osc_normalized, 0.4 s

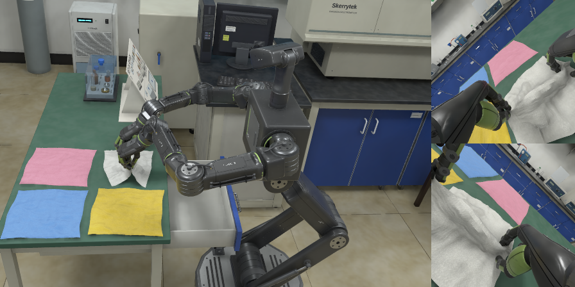R 563 -230 814, 0 0 -100, 99 13 0, 26, tips 16 33 122, 23 68 124, 6 82 124, -10 40 64, -21 39 58. L 558 -39 878, 0 -1 -100, -100 9 0, 0, tips 16 -37 124, 24 -47 125, 6 -44 124, -10 -43 56, -22 -42 51. Base. Camera 494 1369 1918, -16 -82 -55, -99 13 9

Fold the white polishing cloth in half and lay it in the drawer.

[-0.002, 0.001, -0.004, 0.000, 0.000, 0.000, 0.52, -0.013, -0.077, 0.037, 0.013, 0.008, 0.010, -0.002, -0.018, 0.007, 0.001, -0.001, 0.014, 0.000, 0.001, 0.014, 0.000, 0.000, 0.000, 0.000, 0.000, 0.000, 1.00, 0.000, 0.000, 0.000, 0.000, 0.000, 0.000, 0.000, 0.000, 0.000, 0.000, 0.000, 0.000, 0.000, 0.000, 0.000, 0.000, 0.000, 0.000]
